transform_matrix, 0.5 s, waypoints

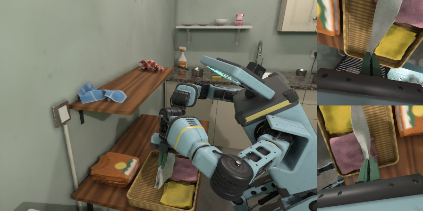R 493 173 950, 13 24 -96, 99 -4 12, 4. L 500 355 943, 14 15 -98, -99 3 -14, 3. Base. Camera 321 1062 1491, 24 -90 -37, -97 -26 -1
right matrix: 0.005 0.991 0.130 0.493 0.970 -0.037 0.241 0.173 0.244 0.125 -0.962 0.950; gripper: 0.004
left matrix: -0.005 -0.990 0.137 0.500 -0.988 0.026 0.149 0.355 -0.151 -0.135 -0.979 0.943; gripper: 0.003
base: 0.000 0.000 0.000

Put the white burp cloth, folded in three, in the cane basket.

right matrix: 0.003 0.988 0.153 0.418 0.970 -0.040 0.239 0.171 0.242 0.148 -0.959 0.898; gripper: 0.005
left matrix: -0.010 -0.987 0.162 0.422 -0.989 0.034 0.146 0.355 -0.150 -0.159 -0.976 0.887; gripper: 0.006
